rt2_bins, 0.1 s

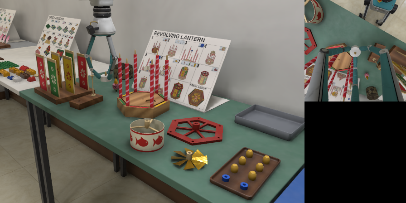R 473 -202 157, 1 0 -100, 27 96 0, 32, tips 0 -22 199, 19 11 199, -20 12 199. Base. Camera -277 -890 448, 78 51 -36, 55 -84 1

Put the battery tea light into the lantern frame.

0 139 125 141 128 128 128 230 128 128 128 129 128 128 128 128 128 128 128 128
